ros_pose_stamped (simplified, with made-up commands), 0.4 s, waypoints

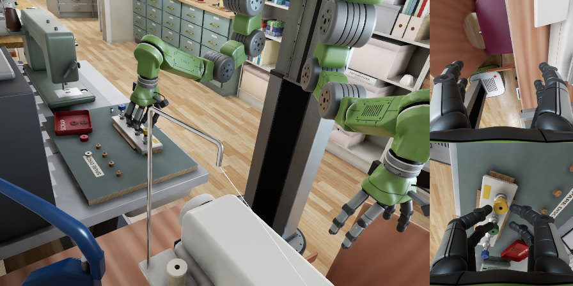R 474 -177 106, 4 -13 -99, 96 28 0, 29, tips 18 -23 147, 18 22 146, -18 22 147, -18 -23 147. L 333 527 181, 0 0 -100, 96 -28 0, 126, tips 18 74 147, 18 -74 147, -18 -74 147, -18 74 147. Base. Camera 904 659 625, -58 -63 -52, -78 61 12
right_pose: {position: {x: 0.4745, y: -0.1773, z: 0.1063}, orientation: {x: 0.598, y: 0.798, z: -0.042, w: 0.057}}
right_gripper: {position: 0.0290}
right_thumb: {thumb_x: 0.0178, thumb_y: -0.0227, thumb_z: 0.1468}
right_index: {index_x: 0.0184, index_y: 0.0223, index_z: 0.1465}
right_middle: {middle_x: -0.0184, middle_y: 0.0222, middle_z: 0.1468}
right_ring: {ring_x: -0.0184, ring_y: -0.0226, ring_z: 0.1466}
left_pose: {position: {x: 0.3326, y: 0.5266, z: 0.1809}, orientation: {x: 0.799, y: 0.602, z: 0.000, w: 0.000}}
left_gripper: {position: 0.1261}
left_thumb: {thumb_x: 0.0184, thumb_y: 0.0740, thumb_z: 0.1466}
left_index: {index_x: 0.0184, index_y: -0.0741, index_z: 0.1465}
left_middle: {middle_x: -0.0184, middle_y: -0.0741, middle_z: 0.1465}
left_ring: {ring_x: -0.0184, ring_y: 0.0741, ring_z: 0.1465}
base: {forward: 0.0000, left: 0.0000, turn_left: 0.000}

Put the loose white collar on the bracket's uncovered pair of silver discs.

right_pose: {position: {x: 0.4740, y: -0.1771, z: 0.1223}, orientation: {x: 0.598, y: 0.798, z: -0.042, w: 0.057}}
right_gripper: {position: 0.0299}
right_thumb: {thumb_x: 0.0183, thumb_y: -0.0227, thumb_z: 0.1468}
right_index: {index_x: 0.0184, index_y: 0.0233, index_z: 0.1465}
right_middle: {middle_x: -0.0184, middle_y: 0.0225, middle_z: 0.1469}
right_ring: {ring_x: -0.0184, ring_y: -0.0223, ring_z: 0.1467}
base: {forward: 0.0002, left: 0.0000, turn_left: 0.000}
